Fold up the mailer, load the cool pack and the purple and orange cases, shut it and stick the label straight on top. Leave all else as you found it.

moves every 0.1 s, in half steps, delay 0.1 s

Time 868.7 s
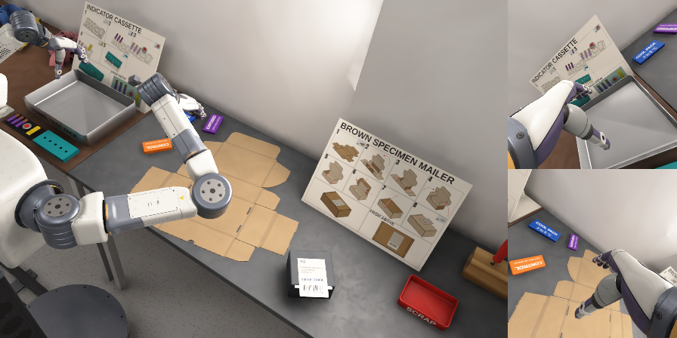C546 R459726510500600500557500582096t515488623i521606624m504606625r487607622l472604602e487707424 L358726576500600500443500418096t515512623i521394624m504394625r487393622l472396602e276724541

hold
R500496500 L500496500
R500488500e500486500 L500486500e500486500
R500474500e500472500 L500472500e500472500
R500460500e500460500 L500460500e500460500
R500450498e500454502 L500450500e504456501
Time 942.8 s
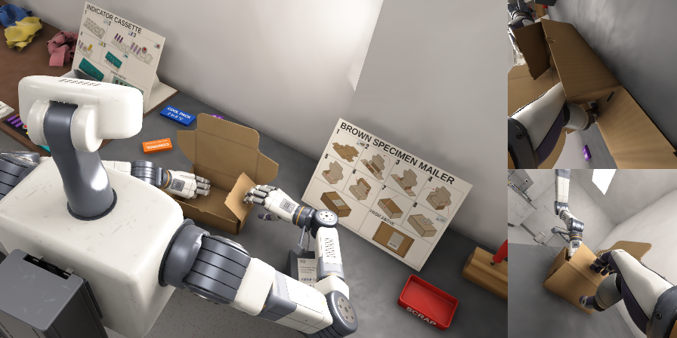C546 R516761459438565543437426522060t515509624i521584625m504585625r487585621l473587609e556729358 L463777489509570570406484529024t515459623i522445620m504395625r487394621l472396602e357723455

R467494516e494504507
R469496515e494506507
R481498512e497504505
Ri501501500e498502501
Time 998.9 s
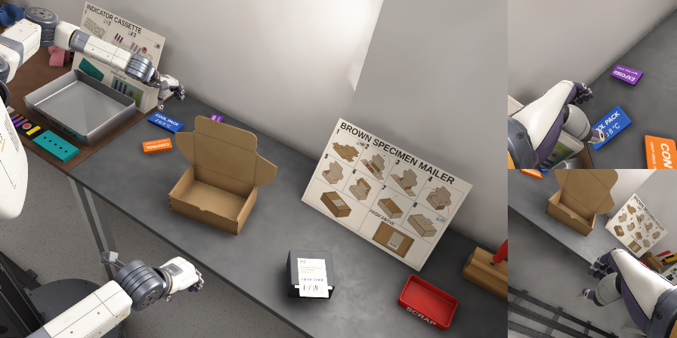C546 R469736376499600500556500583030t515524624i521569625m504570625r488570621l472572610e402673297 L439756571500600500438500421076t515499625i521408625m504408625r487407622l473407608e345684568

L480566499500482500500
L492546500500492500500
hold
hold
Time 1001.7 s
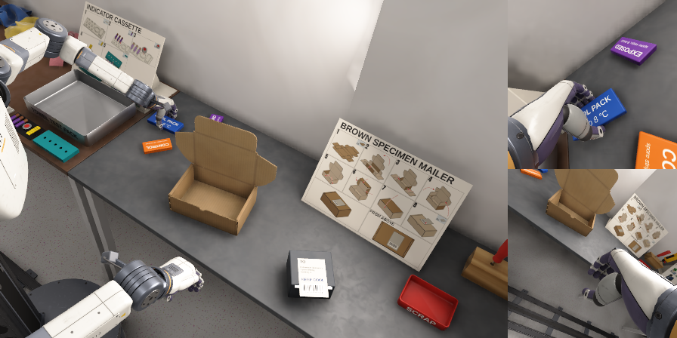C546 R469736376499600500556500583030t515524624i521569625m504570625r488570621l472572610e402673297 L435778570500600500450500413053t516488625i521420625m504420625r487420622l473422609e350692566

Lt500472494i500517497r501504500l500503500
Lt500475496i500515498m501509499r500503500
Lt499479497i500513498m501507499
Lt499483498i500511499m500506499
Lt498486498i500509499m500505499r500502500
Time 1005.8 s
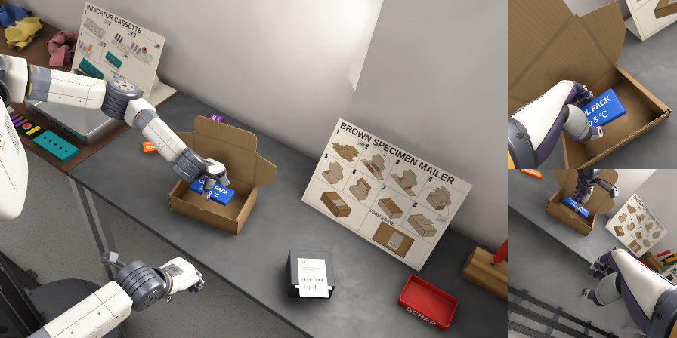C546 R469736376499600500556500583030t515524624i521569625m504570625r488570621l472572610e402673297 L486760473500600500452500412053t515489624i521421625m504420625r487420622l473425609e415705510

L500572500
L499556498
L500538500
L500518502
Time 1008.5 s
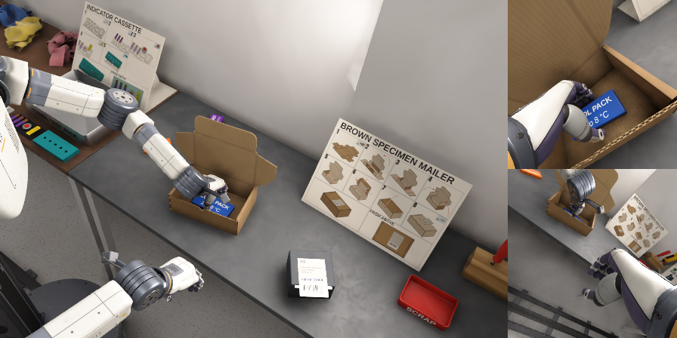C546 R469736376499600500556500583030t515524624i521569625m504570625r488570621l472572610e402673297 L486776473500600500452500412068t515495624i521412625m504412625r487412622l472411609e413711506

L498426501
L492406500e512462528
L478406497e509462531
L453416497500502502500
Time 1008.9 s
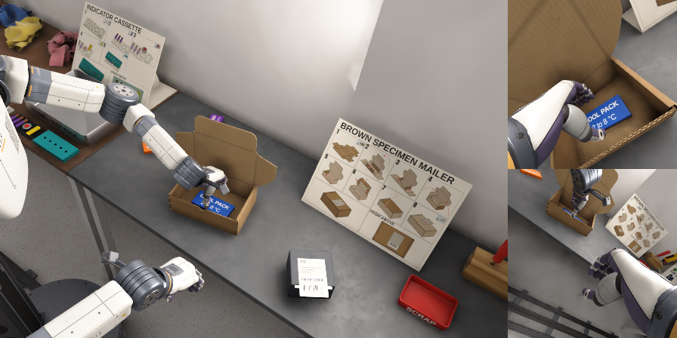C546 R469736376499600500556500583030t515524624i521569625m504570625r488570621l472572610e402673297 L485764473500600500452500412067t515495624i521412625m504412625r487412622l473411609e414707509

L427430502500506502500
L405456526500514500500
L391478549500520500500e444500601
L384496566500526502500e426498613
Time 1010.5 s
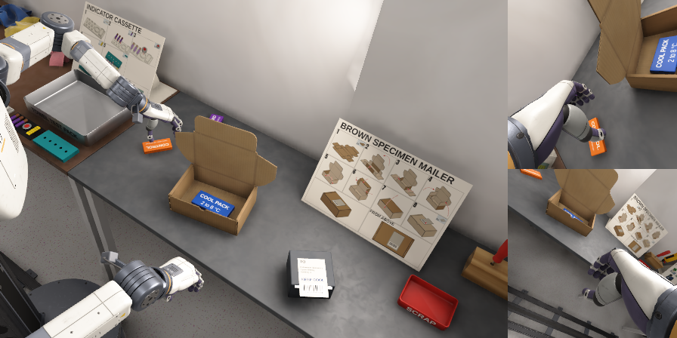C546 R469736376499600500556500583030t515524624i521569625m504570625r488570621l472572610e402673297 L444750524499600500406499466067t515495624i521412625m504412625r487412622l473411609e357686567

L584502610499542498500
L582502607500542498500
L579502602500540498500
L578502600500538498500
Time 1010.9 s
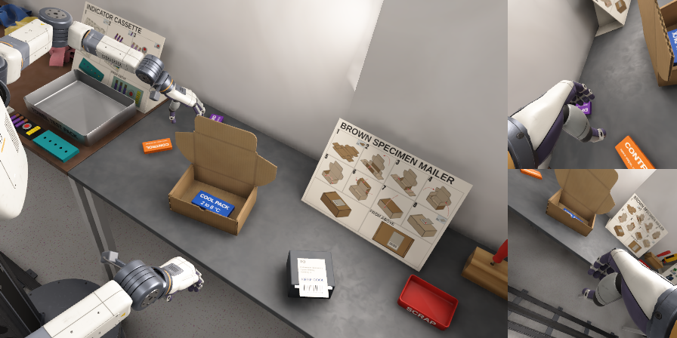C546 R469736376499600500556500583030t515524624i521569625m504570625r488570621l472572610e402673297 L459751546499600500400499495067t515495624i521412625m504412625r487412622l473411609e358683567

L576504600500538498500
L568514591500534498500
L554532571500528498500
L534556546500520498500
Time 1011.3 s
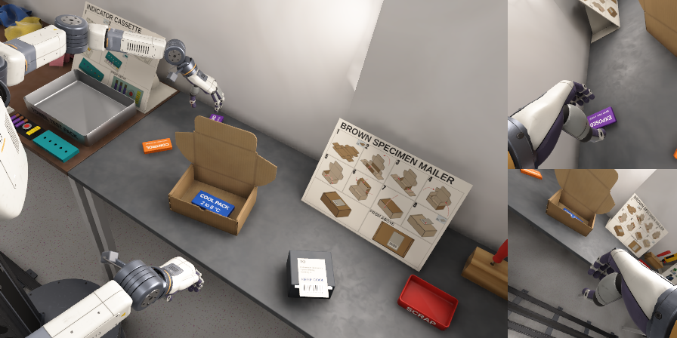C546 R469736376499600500556500583030t515524624i521569625m504570625r488570621l472572610e402673297 L474752565499600499402499520067t515495624i521412625m504412625r487412622l473411609e372687562

L517576523
L502570507
L500536502
hold
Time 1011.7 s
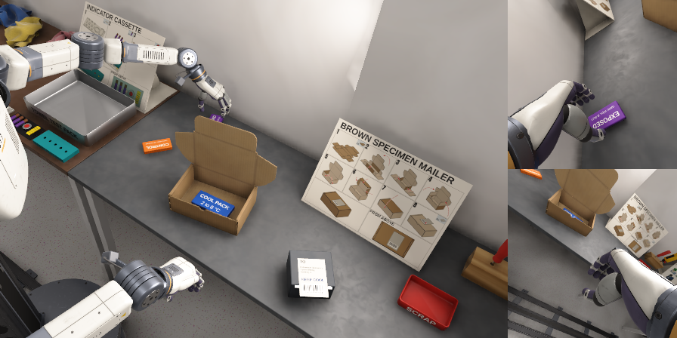C546 R469736376499600500556500583030t515524624i521569625m504570625r488570621l472572610e402673297 L479765571500600499404500529067t515495624i521412625m504412625r487412622l473411609e383695555

hold
hold
L502526500
L502552500502498500500
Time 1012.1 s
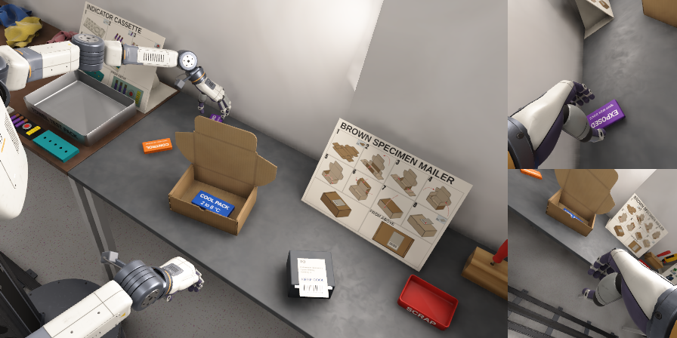C546 R469736376499600500556500583030t515524624i521569625m504570625r488570621l472572610e402673297 L479765571500600499404500529067t515495624i521412625m504412625r487412622l473411609e383696555

L500564500
L500554500
L500532500
hold
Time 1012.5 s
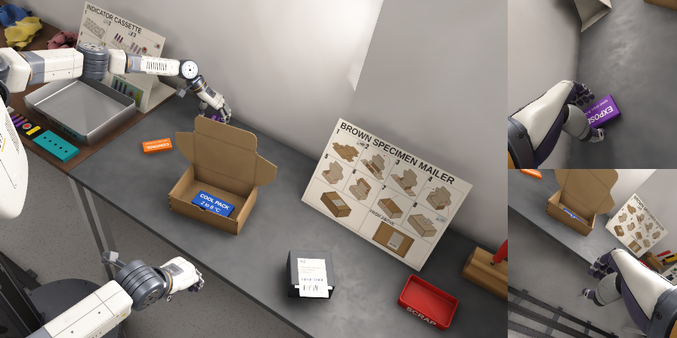C546 R469736376499600500556500583030t515524624i521569625m504570625r488570621l472572610e402673297 L479776572500600500404500528067t515495624i521412625m504412625r487412622l473411609e386701550

hold
L500500500
hold
Lt500488500i500512500m500512500r500511500l500510500
Lr500512500
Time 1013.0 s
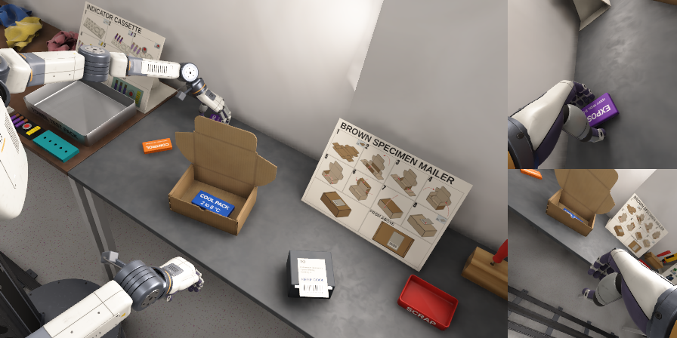C546 R469736376499600500556500583030t515524624i521569625m504570625r488570621l472572610e402673297 L479778571500600500404500528067t515494624i521412625m504412625r487412622l473411609e387702549

Lt500489500i500511500m500512500r500511500l500509499
Lt501497500i500502500m500501500l500503499
Lt501486498i500506499m500502499r500504500l500503500
Lt502473494i499511498m500505498r501504499
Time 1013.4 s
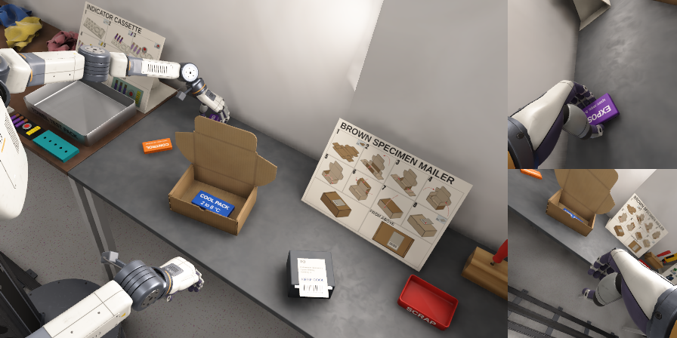C546 R469736376499600500556500583030t515524624i521569625m504570625r488570621l472572610e402673297 L479778571500600500404500528048t515486625i521423626m504423626r487423622l473423609e387702549

Lt502469492i499515497m501508498r501505499
Lt501471493
Li500518497m501510498l500503500
Lt500473493i500517497
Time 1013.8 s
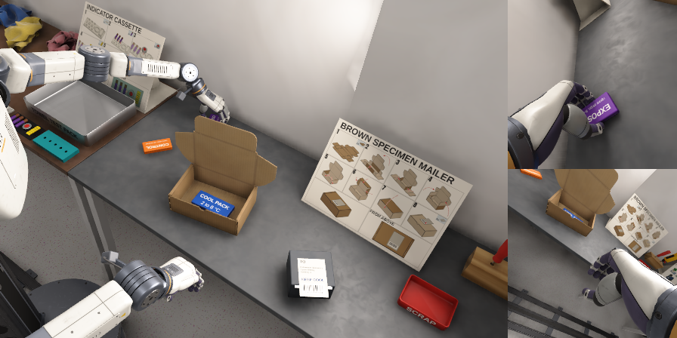C546 R469736376499600500556500583030t515524624i521569625m504570625r488570621l472572610e402673297 L479778571500600500404500528044t516482624i521423625m504423625r487424622l473425609e387702549

Lt500476494i500515497m500508498r500504499
Lt499479496i500512498m500507499
Lt499482497i500510499m500506499r500503499
Lt498484497i500509499m500505499r500502500
L500478500t498485498i500508499e492480515
L500438500t499487498m500504499
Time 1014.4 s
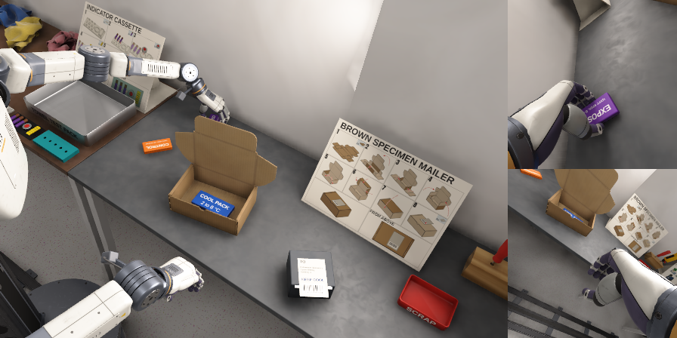C546 R469736376499600500556500583030t515524624i521569625m504570625r488570621l472572610e402673297 L479778571500600500404500528045t515484625i521424626m504424625r487424622l473427609e387702549

L500406500i500507499
L497398495500498500500t500487498
L489408485500494500500t500486498
L478422472500490500500t500485498i500508499
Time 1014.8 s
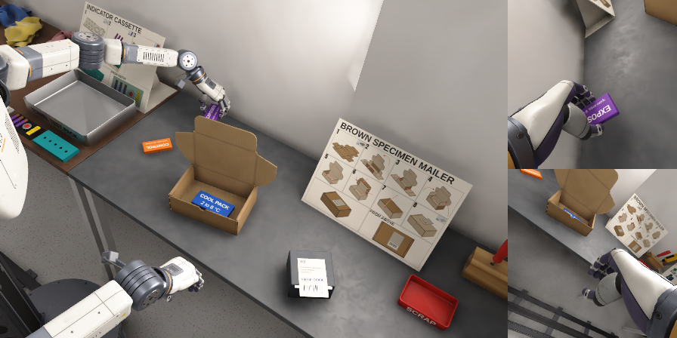C546 R469736376499600500556500583030t515524624i521569625m504570625r488570621l472572610e402673297 L479762571500600501404500528045t515484625i521424626m504423625r487423622l473427609e382693556

L463446451500482500500m500505499
L444468426500472500500e426454539
L431486406498466501500e422466532
L425494397496462499500e431490522
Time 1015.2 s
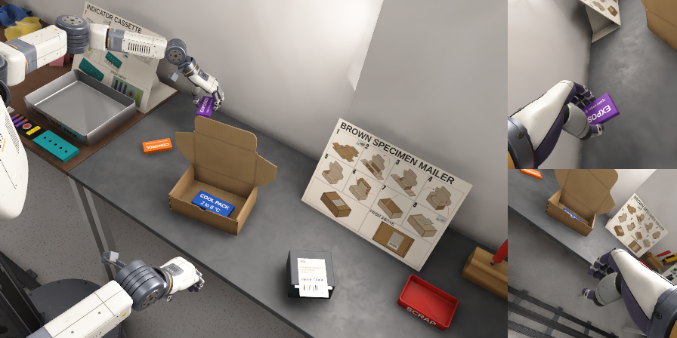C546 R469736376499600500556500583030t515524624i521569625m504570625r488570621l472572610e402673297 L472751562500600502401500516045t514484625i522424626m504423625r487423622l473427609e369684564

L425498395498460500500
L423500394498460500500
L422500392498458500500
L422500392500458500500
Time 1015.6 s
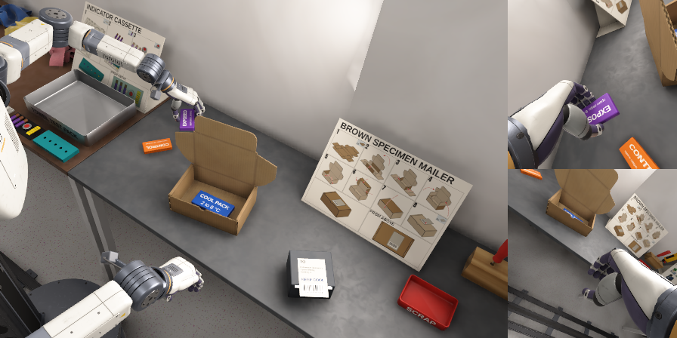C546 R469736376499600500556500583030t515524624i521569625m504570625r488570621l472572610e402673297 L457750542500600501401500489045t514484625i522424626m504424625r487423622l473427609e356683567

L422498392500458500500
L422500390500458502500e532528489
L430500392500460502500e554534481
L447502398500462502500e576544470
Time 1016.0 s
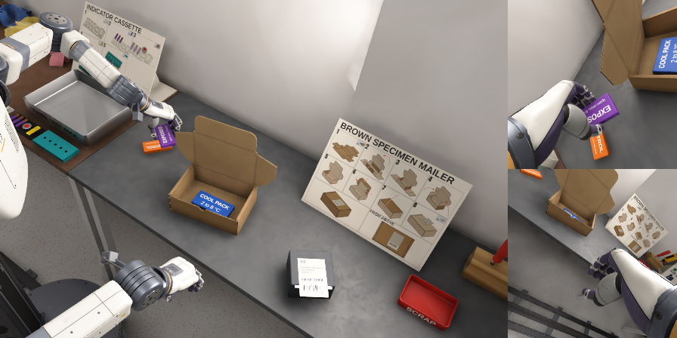C546 R469736376499600500556500583030t515524624i521569625m504570625r488570621l472572610e402673297 L441750520501600501408501461045t514484625i522424626m504424625r487423622l473427609e357688566

L475502403500464502500e598548456
L510504410500466502500e616546440
L546504417500468502500e624540426
L579504423501472502500
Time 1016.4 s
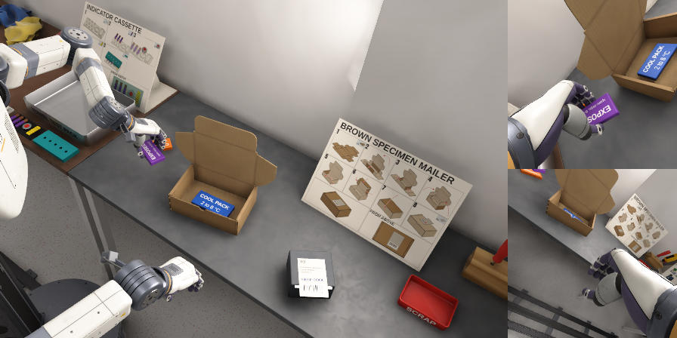C546 R469736376499600500556500583030t515524624i521569625m504570625r488570621l472572610e402673297 L435750501501600500421501439045t514484625i522424626m504424625r487423622l473427609e374696559

L600502428501474502500
L612502431500476502500
L616502434500476500500e594508398
L617502435500476500500e584500393
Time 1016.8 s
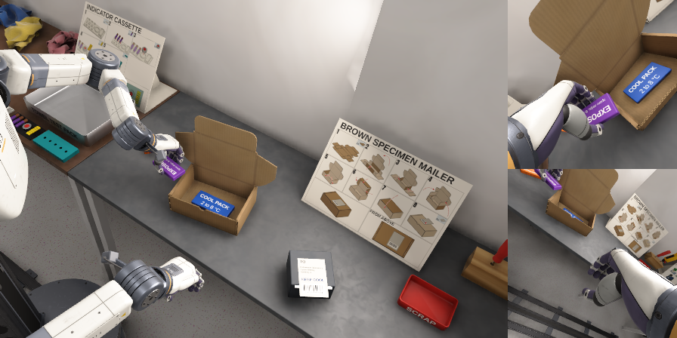C546 R469736376499600500556501583030t515524624i521569625m504570625r488570621l472572610e402673297 L453750486500600500434500425045t514484625i522424626m504424625r487423622l473427609e397703541

L617502435500476500500e575496389
L617502435500476498500e569492379
L599502444500480498500e554488392
L558500467500488498500
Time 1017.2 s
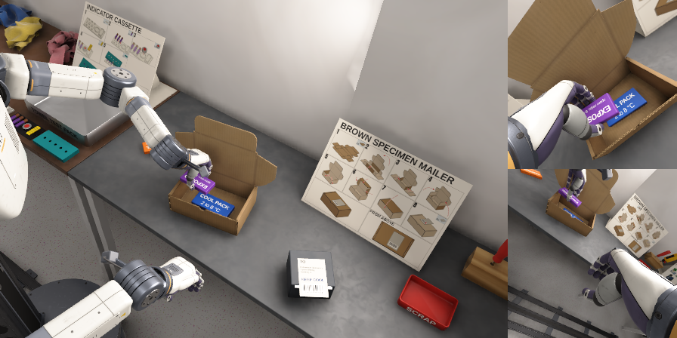C546 R469736376499600500556501583030t515524624i521569625m504570625r488570621l472572610e402673297 L477751473499600500448500415045t514484625i522424626m504424625r487423622l473427609e413702518

hold
hold
hold
hold
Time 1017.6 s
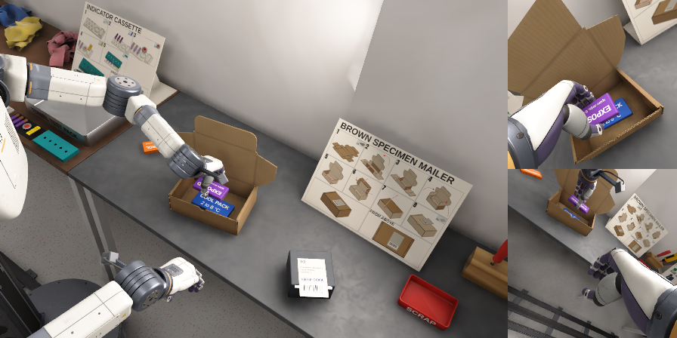C546 R469736376499600500556500583030t515524624i521569625m504570625r488570621l472572610e402673297 L484751469499600501453500412045t514484625i522424626m504424625r487423622l473427609e417701509

hold
L502502499
L502502499
hold
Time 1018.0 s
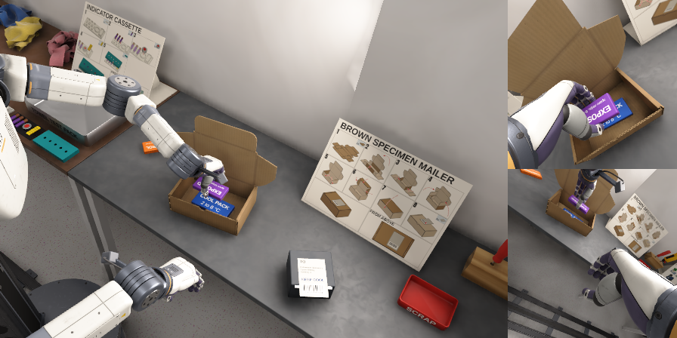C546 R469736376499600500556500583030t515524624i521569625m504570625r488570621l472572610e402673297 L484751469500600501452500412045t514484625i522424626m504424625r487423622l473427609e417701509

hold
Lt501485498i499507499
hold
L500502500
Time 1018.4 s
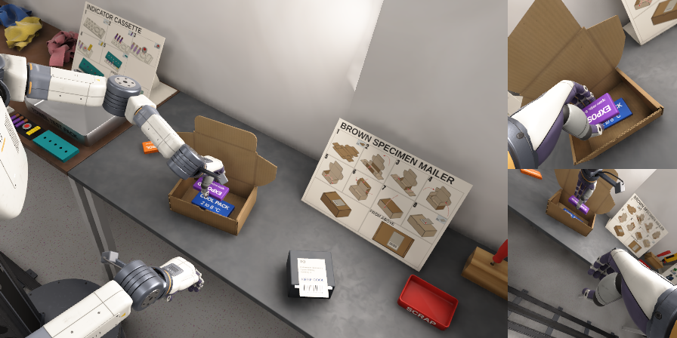C546 R469736376499600500556500583030t515524624i521569625m504570625r488570621l472572610e402673297 L484751469500600501452500412045t515484625i521424626m504424625r487423622l473427609e417701509

L504526509
L511558521
L509584523
L505590512
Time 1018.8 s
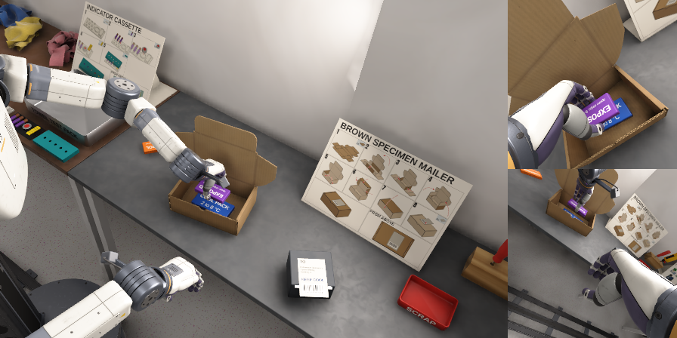C546 R469736376499600500556500583030t515524624i521569625m504570625r488570621l472572610e402673297 L486759472500600501452500412045t515484625i521424626m504424625r487424622l473427609e416703509

L500574502e491526487
L500552500
L500528500
hold
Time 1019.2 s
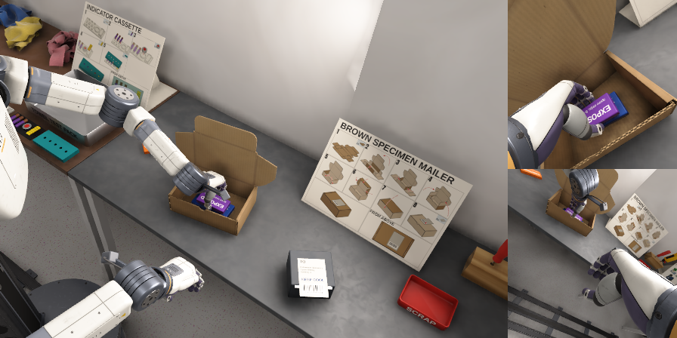C546 R469736376499600500556500583030t515524624i521569625m504570625r488570621l472572610e402673297 L486772472500600501452500412045t515484625i521424626m504424625r487424622l473427609e414709507

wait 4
L500500502
hold
hold
hold
Lt500491499i500505500m500502500r500502500
Lt500498500i500501500m500501500r500501500
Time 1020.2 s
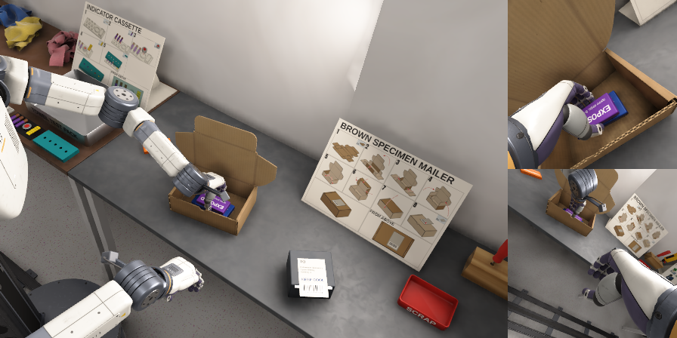C546 R469736376499600500556500583030t515524624i521569625m504570625r488570621l472572610e402673297 L486773473500600500452500412045t515484625i521424626m504424625r487424622l473427609e414709506

Lt500502500i500498500m500498500r500498500l500498500
Lt500504500i500496500m500496500r500496500l500496500
Lt500507500i500492500m500492500r500493500l500488500
Lm500494500r500493500l500491500
Lt500503500i500497500
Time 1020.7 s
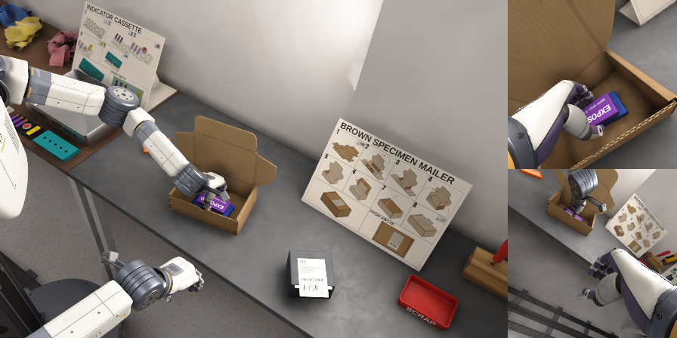C546 R469736376499600500556500583030t515524624i521569625m504570625r488570621l472572610e402673297 L486773473500600501452500412054t515488625i521419626m504419626r487420622l473422610e414709506

Lr501498499l500496500
Lt500499500
hold
L498484500
L498450500
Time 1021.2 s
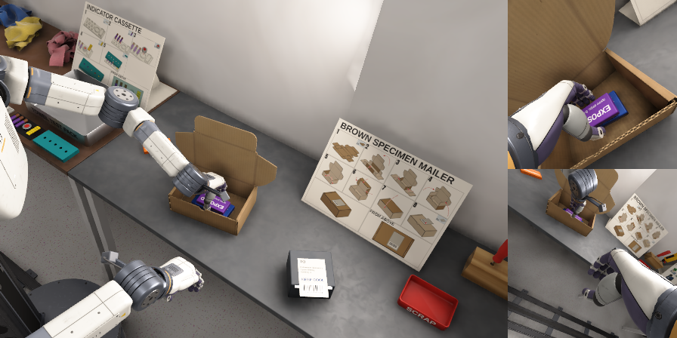C546 R469736376499600500556500583030t515524624i521569625m504570625r488570621l472572610e402673297 L486773473500600501452500412060t515491625i521416626m504416626r488415621l472413610e414709506

L492418498
L473406493e506466533
L446416495500502500500e497472547
L421436511500508500500
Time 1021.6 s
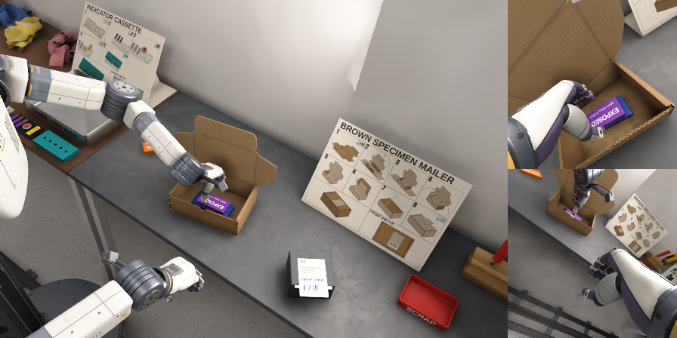C546 R469736376499600500556500583030t515524624i521569625m504570625r488570621l472572610e402673297 L484759472500600500452500412060t515491625i521416626m504416626r488415621l472413610e415705511

L402458531500516502500
L388480552500522502500
L382496567500526502500e424498615
L381502573500528502500e411490616
